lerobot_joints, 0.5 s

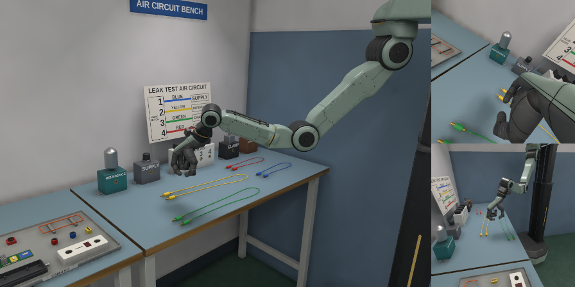R joints -37 37 71 -16 -85 52, 658 406 947, -13 19 -97, 96 -21 -17, 12, tips 22 34 129, 23 78 130, 8 53 89, -13 48 80. Torso joints 702. Base. Camera -54 1319 1413, 51 -81 -28, -84 -54 3
{"j1.pos": -37.4, "j2.pos": 37.1, "j3.pos": 71.4, "j4.pos": -15.8, "j5.pos": -84.9, "j6.pos": 51.7, "grip.pos": 10, "thumb_x.pos": 22.4, "thumb_y.pos": 34.4, "thumb_z.pos": 129.0, "index_x.pos": 23.4, "index_y.pos": 78.3, "index_z.pos": 130.3, "middle_x.pos": 7.9, "middle_y.pos": 52.5, "middle_z.pos": 89.5, "ring_x.pos": -13.5, "ring_y.pos": 48.4, "ring_z.pos": 80.1, "t1.pos": 702.4, "forward.pos": 0.0, "left.pos": 0.0, "turn_left.pos": 0.0}

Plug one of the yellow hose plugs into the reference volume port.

{"j1.pos": -31.7, "j2.pos": 41.9, "j3.pos": 49.2, "j4.pos": -18.5, "j5.pos": -67.4, "j6.pos": 55.9, "grip.pos": 10, "thumb_x.pos": 22.4, "thumb_y.pos": 34.3, "thumb_z.pos": 129.0, "index_x.pos": 23.1, "index_y.pos": 78.2, "index_z.pos": 130.6, "middle_x.pos": 7.9, "middle_y.pos": 52.6, "middle_z.pos": 89.9, "ring_x.pos": -13.5, "ring_y.pos": 48.7, "ring_z.pos": 80.1, "t1.pos": 702.4, "forward.pos": 0.0, "left.pos": 0.0, "turn_left.pos": 0.0}
